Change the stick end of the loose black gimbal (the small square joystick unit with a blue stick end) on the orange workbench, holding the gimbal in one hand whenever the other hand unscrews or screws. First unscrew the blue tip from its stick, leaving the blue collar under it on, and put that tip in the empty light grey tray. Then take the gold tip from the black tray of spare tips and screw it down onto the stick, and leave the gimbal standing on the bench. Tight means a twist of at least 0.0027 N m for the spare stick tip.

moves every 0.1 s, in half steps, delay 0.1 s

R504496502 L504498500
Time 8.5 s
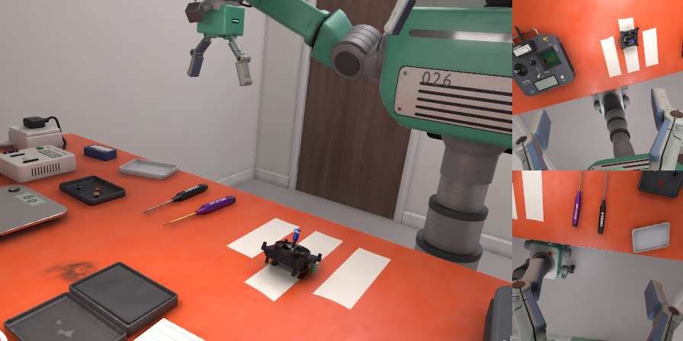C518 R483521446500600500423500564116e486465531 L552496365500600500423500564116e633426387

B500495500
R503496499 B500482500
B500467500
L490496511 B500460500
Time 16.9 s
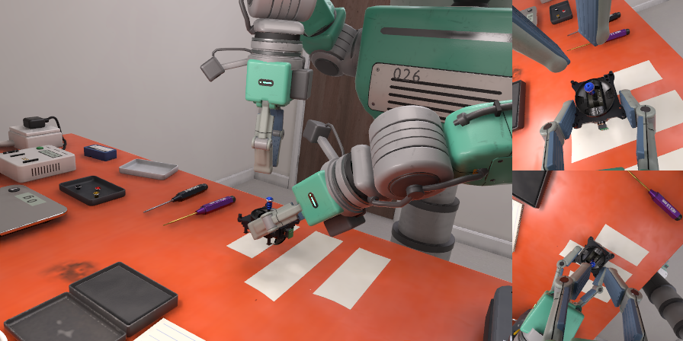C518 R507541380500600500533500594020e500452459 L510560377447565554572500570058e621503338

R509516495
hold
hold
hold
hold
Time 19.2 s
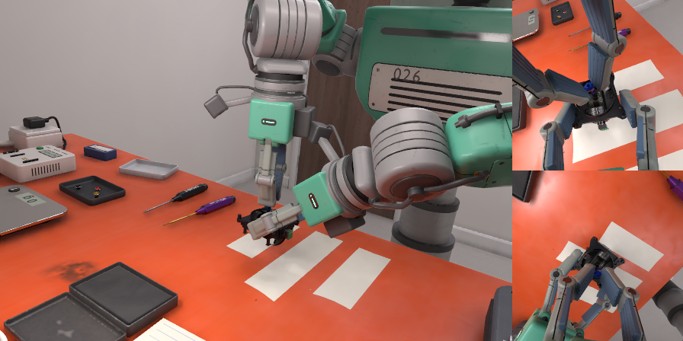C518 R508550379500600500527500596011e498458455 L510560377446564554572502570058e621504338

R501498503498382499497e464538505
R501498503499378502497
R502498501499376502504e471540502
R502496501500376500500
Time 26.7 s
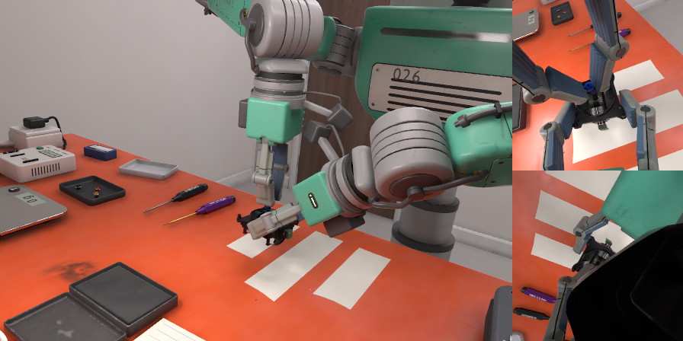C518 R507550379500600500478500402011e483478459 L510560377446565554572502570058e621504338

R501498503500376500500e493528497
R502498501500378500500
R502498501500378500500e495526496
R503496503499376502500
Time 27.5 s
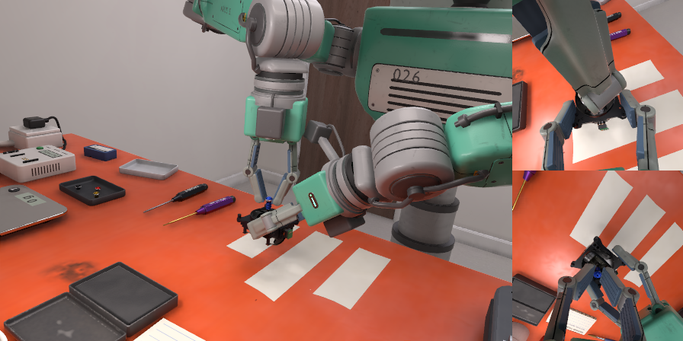C518 R508550379500600500599500486011e480484459 L510560377446565554572502570058e621504338

Re499512497
hold
R501498503500500500500
R502496501500508500500
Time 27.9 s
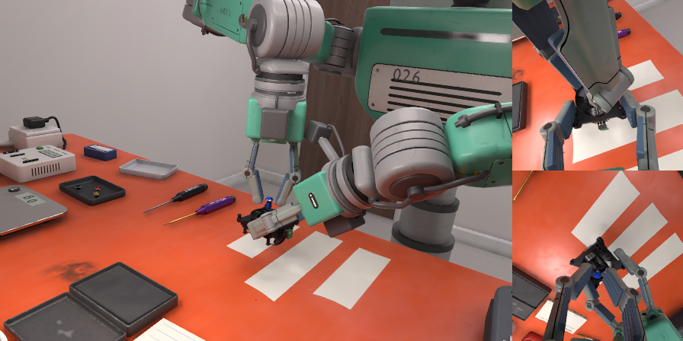C518 R508551379500600500599500488018e480485459 L510560377446564554572502570058e621504338

R502496501500550500500
R502496501500594500500e504494495
R501496503500618500500
R501498503500622500500e506488496
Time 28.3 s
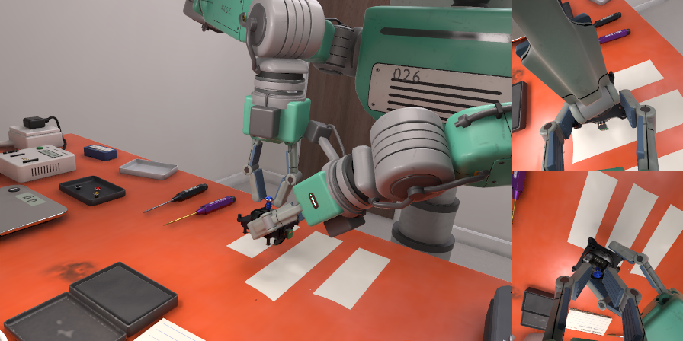C518 R508550379501600500577500437018e481483459 L510560377446564554572502570058e621504338

R502496501500624500500
R502496501500624500500e509488495
R502496501500622500500
R503496503500622500500e510488493
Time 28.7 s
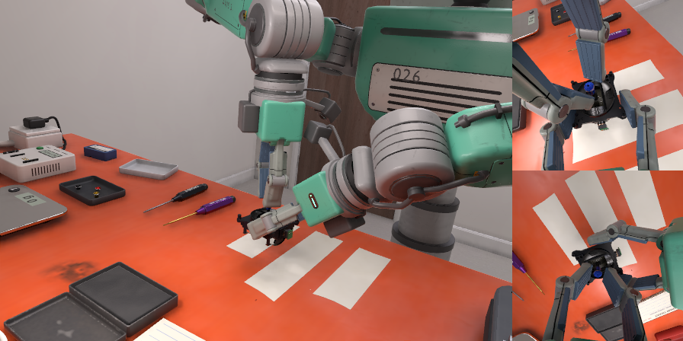C518 R508550379501600500499500400018e482479459 L510560377446565554572502570058e621504338

R501496503500624500500
R502498501500624500500e510488492
R502496501500624500500
R501496503500624500500
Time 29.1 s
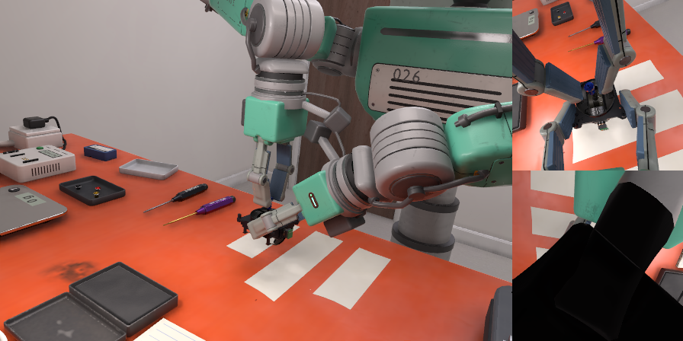C518 R508550379500600500421500438018e484475458 L510560377446564554572502570058e621504338

R501496503500622500500e514482493
R504496502500622500500
R502498501501624498500e515486492
R502496501500624500500
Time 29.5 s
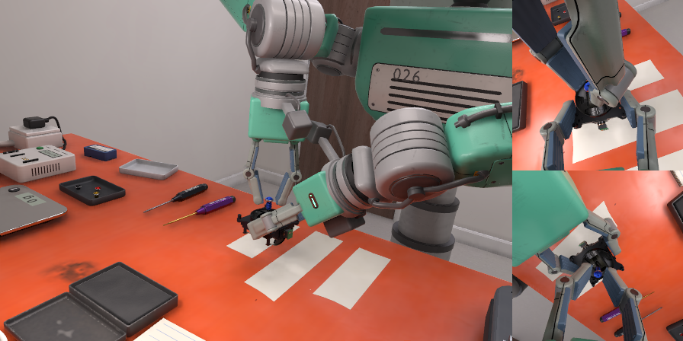C518 R508550379500600500403500523018e488469458 L510560377446564554572502570058e621504338

R501498503500624500500e519480491
R501496503500622500500
R501496503500622500500e522480490
R502496501500624500500
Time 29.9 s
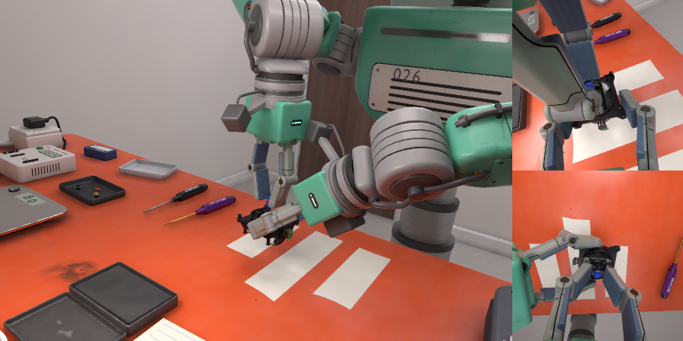C518 R508550379500600500457500590018e492463457 L510560377446564554572502570058e621504338

R501496503500624500500
R501496503500616500500e527480488
R502496501500572500500
R501498503500528500500
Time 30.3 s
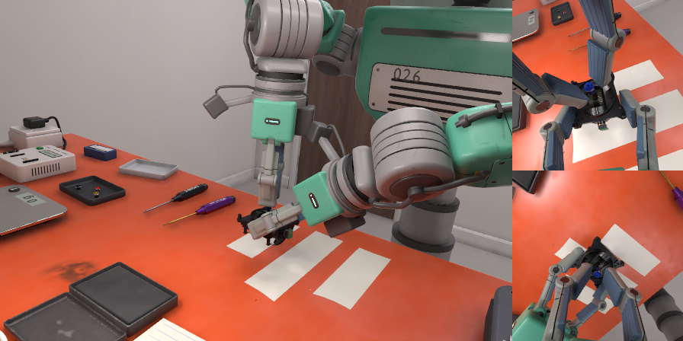C518 R508550379500600500530500595018e498458455 L510560377446564554572502570058e621504338

R501498503
hold
R502496501498498499491
hold
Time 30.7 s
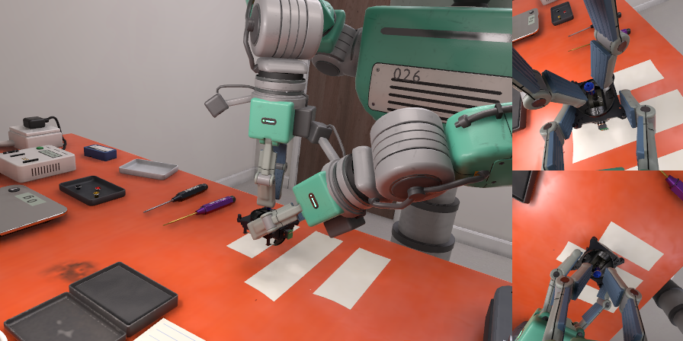C518 R508550379500600500533500595018e498458455 L510560377446564554572502570058e621504338

R501498503500500500500
hold
hold
hold
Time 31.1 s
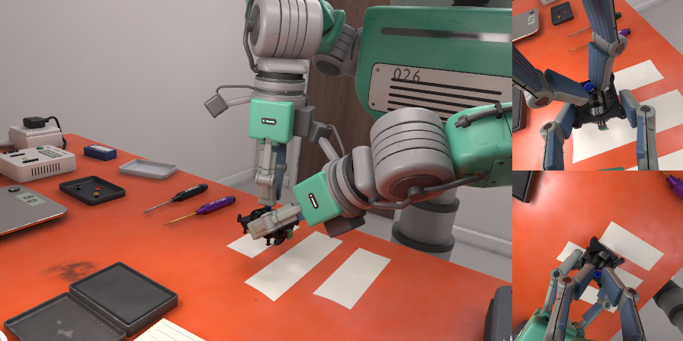C518 R508550379500600500533500595011e498458455 L510560377446564554572502570058e621504338

R501496503500492500500
R501498503500450500497
R501498503500404500500e472532503
R501498503500382500500
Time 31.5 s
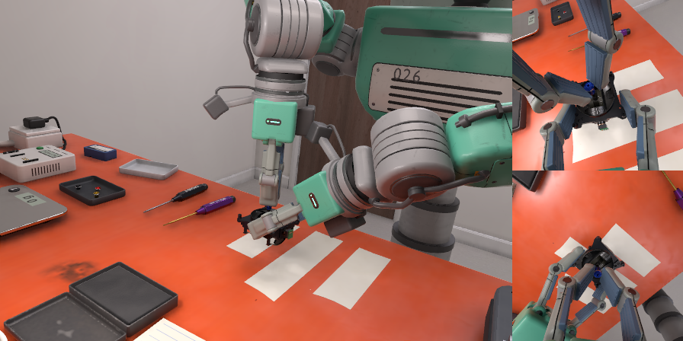C518 R508550379500600500498500600011e495460456 L510560377446564554572502570058e621504338

R501498503500378500500e469538505
R501496503499378502500
R501496503500376500500e474538503
R501496503500376500500
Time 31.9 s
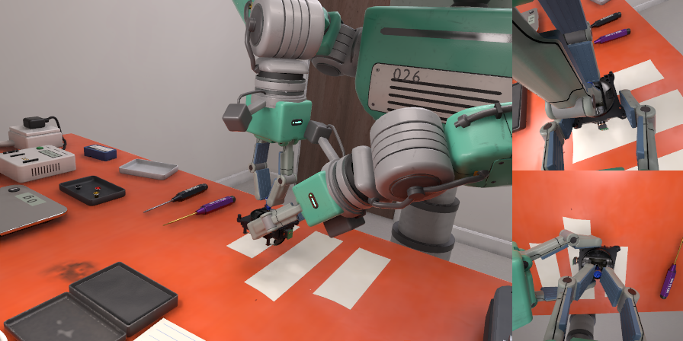C518 R508550379500600500421500561011e490466457 L510560377446564554572502570058e621504338

R501498503500378500500e478538501
R502498501500378500500
R502498501500376500500
R502498501500376500500e485534500
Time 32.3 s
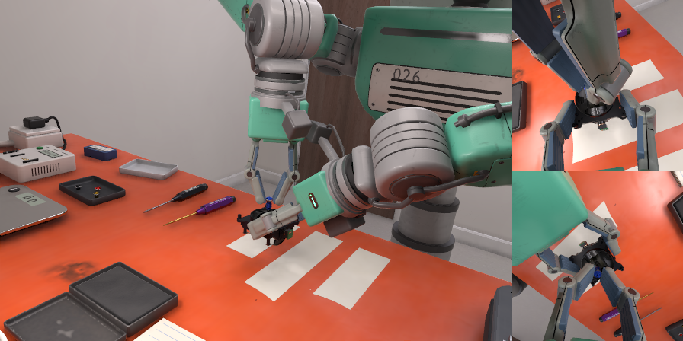C518 R508550379500600500403500477011e486472458 L510560377446565554572502570058e621504338

R501496503499376502500
R501498503499376502500e487532499
R503498503500376500500
R501498503500378500500
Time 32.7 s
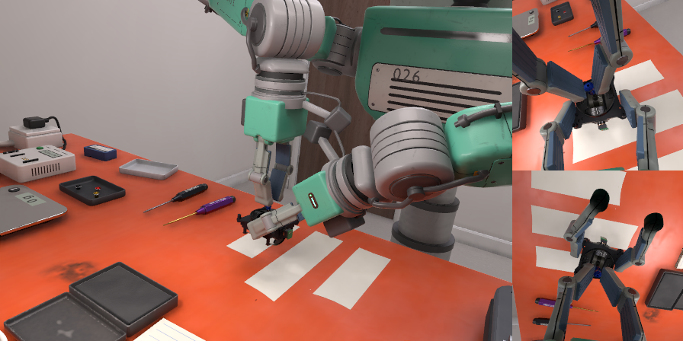C518 R508550379500600500457500410011e483477459 L510560377446565554572502570058e621504338

R502496501500378500500e495522497
R504496502500378500500e493528497
R502498501500376500500
R501498503499376502500e495524497
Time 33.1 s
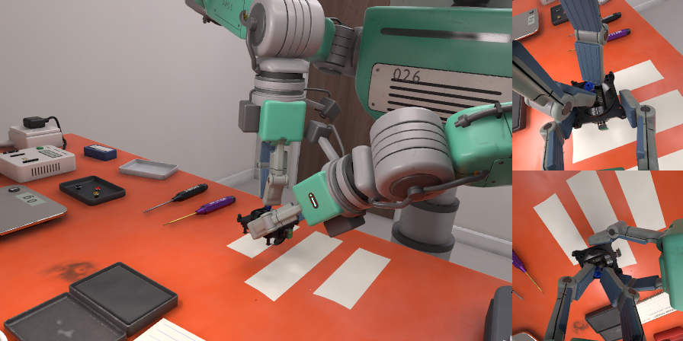C518 R508550379500600500544500410011e481481459 L510560377446565554572502570058e621504338

R501498503499378502500
R503498503500376500500e495524497
R502496501500384500507
R501498503500426500500
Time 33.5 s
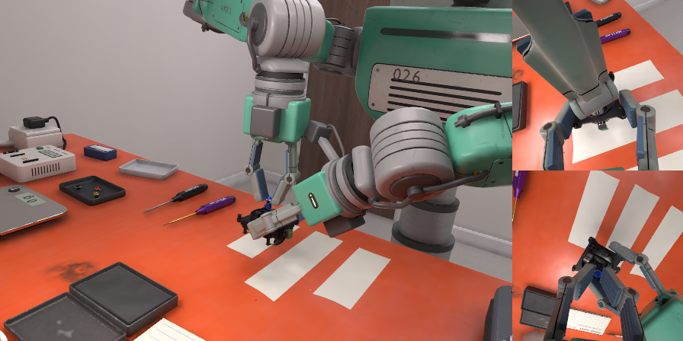C518 R508550379500600500597500476011e480485459 L510560377446565554572502570058e621504338

R502498501500472500500
hold
R502496501500508500500
R501496503500550500500e502504496
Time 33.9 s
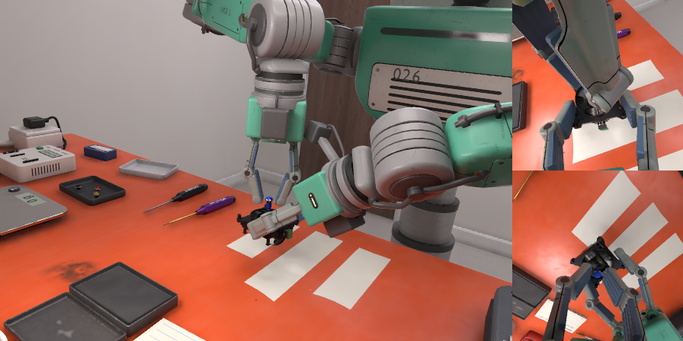C518 R508550379500600500599500486018e480485459 L510560377446564554572502570058e621504338

R501496503500596500500
R501498503500618500500e506490496
R504496502500622500500
R504496502500624500500e507490494
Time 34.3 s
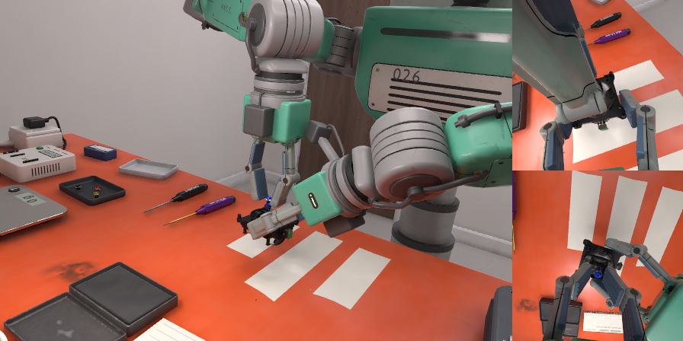C518 R508550379500600500562500421018e481482459 L510560377446564554572502570058e621504338

R502496501500624500500
R501498503500624500500e507490494
R502496501500624500500
R502496501500622500500e511484494
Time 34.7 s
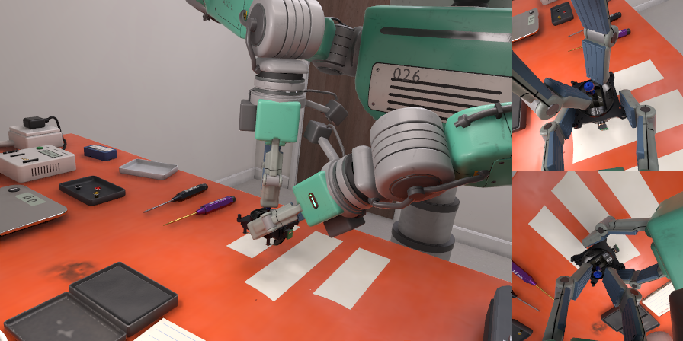C518 R508550379500600500477500403018e482478459 L510560377446564554572502570058e621504338

R502496501500624500500
R501498503500624500500e511486494
R501496503500624500500
R501498503500622500500e511486494
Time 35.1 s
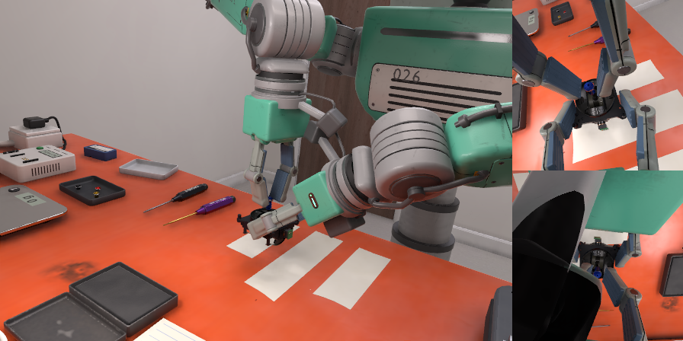C518 R507550379500600500410500457018e485473458 L510560377446565554572502570058e621504338

R502496501500622500500
R504498502500624500500e515484492
R502496501498624499500
R501496503498622499500
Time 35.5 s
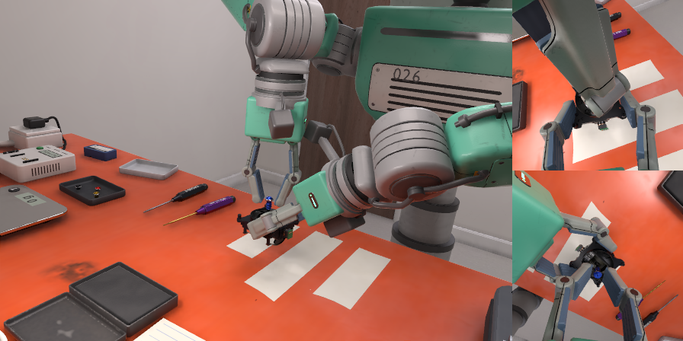C518 R508550379500600500410500544018e488468458 L510560377446564554572502570058e621504338

R501496503500622500500e522478490
R502496501501624498500
R502496501501624498500e525480489
R501496503500622500500
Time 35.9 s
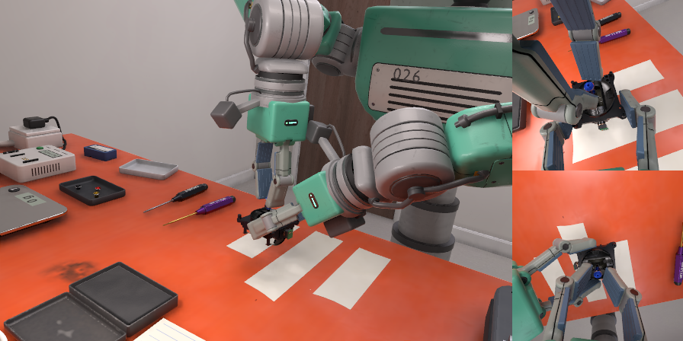C518 R507550379500600500478500598018e493462456 L510560377446564554572502570058e621504338

R503496503500614500500e527480488
R501496503500574500500
R501498503500528500500
hold
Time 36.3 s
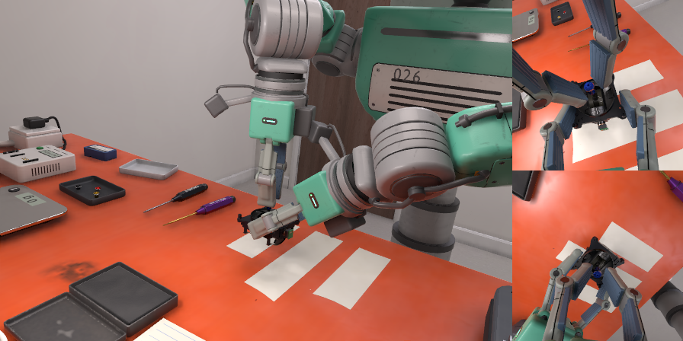C518 R508550379500600500532500595018e497458455 L510560377446564554572502570058e621504338

hold
R501496503500500500491
hold
hold
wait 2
